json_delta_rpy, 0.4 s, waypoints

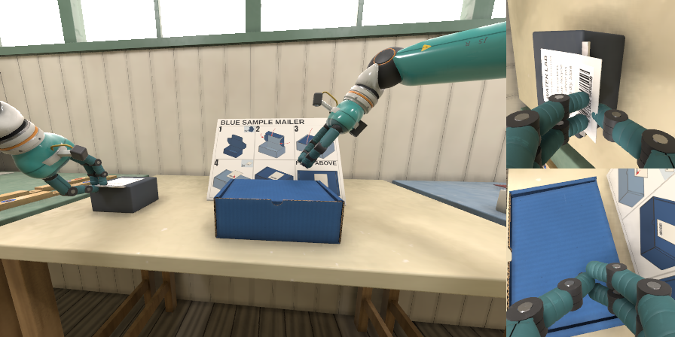R 615 -79 946, 9 60 -79, 99 -14 0, 0, tips 0 -5 145, 12 4 147, -12 5 146. L 571 434 885, 71 0 -70, -70 1 -71, 1, tips 0 9 147, 12 -9 148, -12 -9 147. Base. Camera 192 9 998, 98 9 -17, 9 -100 0

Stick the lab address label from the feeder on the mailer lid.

{"right": {"position": {"x": -0.1, "y": 0.2, "z": 0.1}, "thumb": {"thumb_x": 0.0, "thumb_y": 2.1, "thumb_z": -0.8}, "index": {"index_x": 0.0, "index_y": -2.4, "index_z": -0.6}, "middle": {"middle_x": 0.0, "middle_y": -1.7, "middle_z": -0.6}}, "left": {"position": {"x": -0.1, "y": 0.1, "z": -0.7}, "rotation": {"roll": 0.0, "pitch": 0.1, "yaw": 0.0}, "grip": 0.00, "thumb": {"thumb_x": 0.0, "thumb_y": -25.7, "thumb_z": -16.5}, "index": {"index_x": 0.0, "index_y": 22.3, "index_z": -12.5}, "middle": {"middle_x": 0.0, "middle_y": 21.4, "middle_z": -11.6}}, "base": {"forward": 0.2, "left": 0.1, "turn_left": 0.0}}
